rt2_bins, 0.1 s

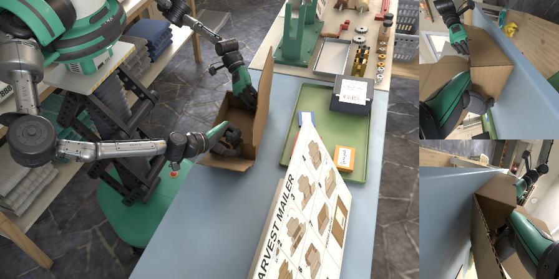R 558 -105 46, 87 19 -45, -23 97 -2, 0, tips 18 39 104, 19 53 110, 6 46 63, -10 43 56, -22 42 51. L 530 112 27, 71 4 -71, -10 99 -4, 8, tips 14 -38 122, 21 -61 124, 4 -61 125, -12 -62 121, -28 -65 109. Base. Camera 778 -721 784, -32 61 -73, 92 38 -9

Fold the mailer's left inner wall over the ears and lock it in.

0 128 128 128 128 128 128 254 128 128 128 128 128 128 128 128 128 128 128 128 128 128 128 128 128 129 128 128 128 255 129 127 128 128 128 128 128 128 128 128 128 128 128 128 128 128 128 128
